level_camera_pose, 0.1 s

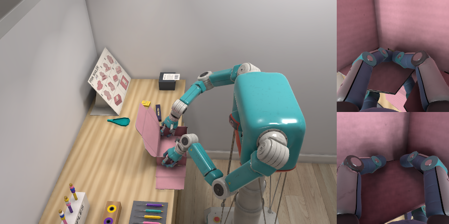R -82 1322 1395, -40 91 4, -59 -29 75, 29, tips 0 -22 123, 22 0 123, 0 21 123, -21 0 123. L -85 1326 1164, -62 79 3, 60 45 66, 1, tips 0 6 122, 7 0 122, 0 -8 122, -8 0 122. Base. Camera 2196, -3 64 77, 100 5 0
R480831599460591504441471575029t500500500i500500500m500500500r500500500 L479831541438579503560545566001t500500500i500500500m500500500r500500500 B500500500

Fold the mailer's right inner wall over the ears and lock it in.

R479831599459591504441470575030m500501500r499500500 L479834541439579503561544566000t500475479i462500461m500537463r535500465
